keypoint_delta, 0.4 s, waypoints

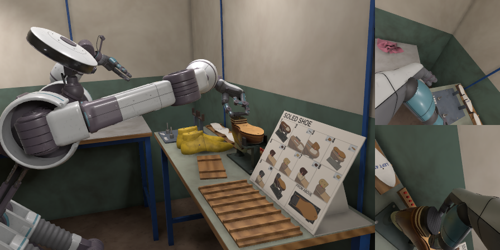R 218 313 1508, 16 75 -64, 97 1 25, 35, tips 21 20 153, 22 95 155, 9 56 78. L -350 136 1896, 80 58 -15, 5 -31 -95, 119, tips 21 14 152, 30 -130 154, 6 -130 154. Base. Camera 531, -1 23 97, 100 6 0

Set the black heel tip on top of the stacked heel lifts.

R503502496509509513481508504t501513499i501489499m500500500 L500500500 B500500500
